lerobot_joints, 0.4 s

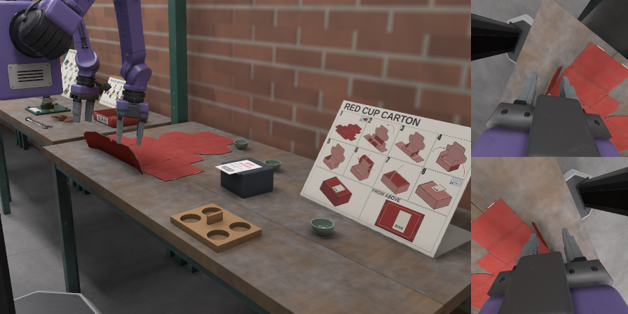R joints 141 -5 13 132 1 -22 135, 312 -174 117, -17 0 -98, -92 37 16, 50. L joints 140 1 12 132 -17 -23 149, 313 187 117, -18 1 -98, 91 37 -16, 47. Torso joints 807. Base. Camera -324 -1426 509, 62 72 -31, 76 -65 2
{"right_j1.pos": 140.8, "right_j2.pos": -5.4, "right_j3.pos": 12.5, "right_j4.pos": 131.8, "right_j5.pos": 0.9, "right_j6.pos": -21.6, "right_j7.pos": 134.9, "right_grip.pos": 53, "left_j1.pos": 139.7, "left_j2.pos": 1.5, "left_j3.pos": 12.1, "left_j4.pos": 132.0, "left_j5.pos": -17.0, "left_j6.pos": -23.2, "left_j7.pos": 149.1, "left_grip.pos": 50, "t1.pos": 807.4, "forward.pos": 0.0, "left.pos": 0.0, "turn_left.pos": 0.0}

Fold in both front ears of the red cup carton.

{"right_j1.pos": 135.4, "right_j2.pos": -8.4, "right_j3.pos": 10.3, "right_j4.pos": 132.2, "right_j5.pos": -7.4, "right_j6.pos": -5.7, "right_j7.pos": 125.8, "right_grip.pos": 43, "left_j1.pos": 135.2, "left_j2.pos": -7.2, "left_j3.pos": 10.1, "left_j4.pos": 133.4, "left_j5.pos": -25.0, "left_j6.pos": -4.5, "left_j7.pos": 143.3, "left_grip.pos": 42, "t1.pos": 807.4, "forward.pos": 0.0, "left.pos": 0.0, "turn_left.pos": 0.0}
